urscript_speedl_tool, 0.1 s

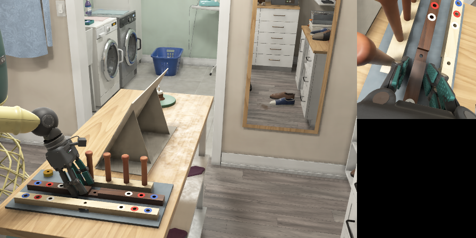R -295 678 1037, 43 90 -8, -18 0 -98, 45. Camera 715, 0 40 92, 100 -1 0

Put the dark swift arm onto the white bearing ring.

speedl(in_tool([0.000, 0.001, 0.000, -0.04, 0.01, -0.02]), a=5)
rq_move(243)
